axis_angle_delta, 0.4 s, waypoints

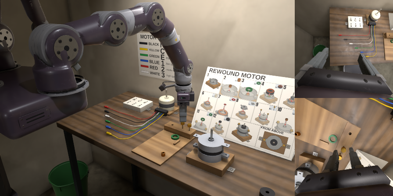R 555 -265 91, -1 0 -100, 85 53 -1, 35. L 402 257 293, 48 -12 -87, -22 -98 1, 94. Base. Camera -279 -745 571, 72 58 -37, 61 -79 -5

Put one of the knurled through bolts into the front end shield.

right position: -0.1 -0.1 -1.9; gripper: 2.5
left position: 0.0 0.0 0.0; rotation: 0.63 -0.58 -0.52 0.2
